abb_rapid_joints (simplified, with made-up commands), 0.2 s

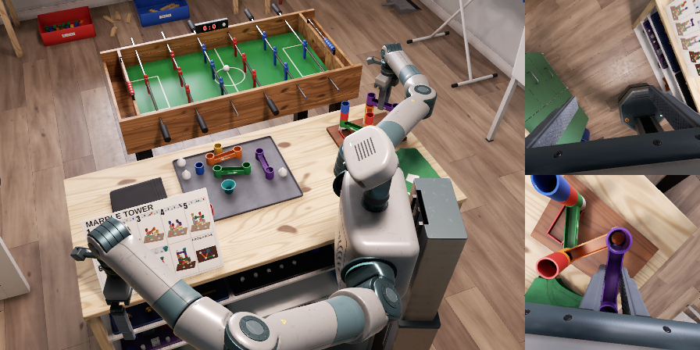R joints 97 132 -96 55 -93 87 -38, -144 -915 156, 0 0 -100, -62 -78 0, 24. L joints 131 36 -113 81 121 -98 40, 628 271 501, 0 0 -100, 0 -100 0, 128. Torso joints 736. Base. Camera 295 916 1610, 3 -70 -72, -100 -3 -2
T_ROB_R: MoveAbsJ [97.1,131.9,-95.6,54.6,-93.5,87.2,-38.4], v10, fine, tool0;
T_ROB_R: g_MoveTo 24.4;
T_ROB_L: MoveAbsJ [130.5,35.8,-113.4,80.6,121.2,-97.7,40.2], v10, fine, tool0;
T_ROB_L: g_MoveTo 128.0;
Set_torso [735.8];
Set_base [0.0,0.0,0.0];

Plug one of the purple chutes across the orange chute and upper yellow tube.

T_ROB_R: MoveAbsJ [98.2,131.8,-97.1,54.2,-93.7,86.1,-38.6], v60, fine, tool0;
T_ROB_R: g_MoveTo 0.0;
Set_base [-0.1,0.0,0.0];
